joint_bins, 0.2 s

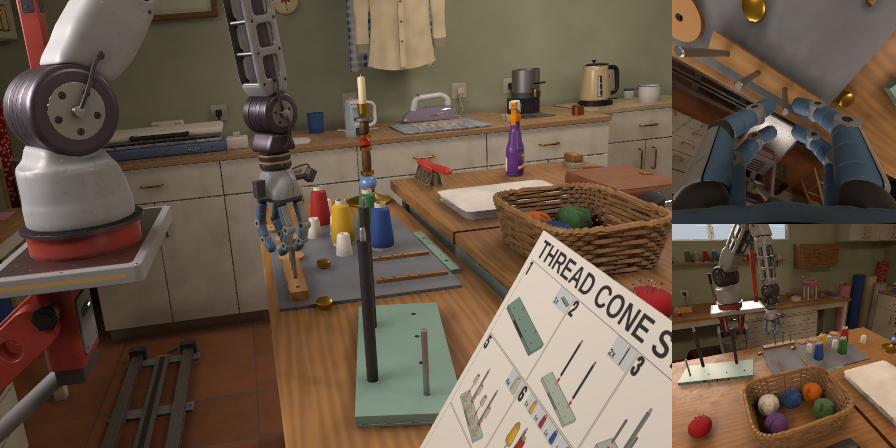R joints -35 36 137 0 6 90, 516 208 103, 0 0 -100, 57 -82 0, 17, tips 18 -17 147, 18 17 146, -18 16 146, -18 -17 146. Torso joints 523. Base. Camera 487 -947 458, 11 96 -27, 99 -14 -8

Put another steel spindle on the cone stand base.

128 131 128 128 125 128 36 128 128 128 128 128 128 128 128 128 128 128 128 128 128 128 128
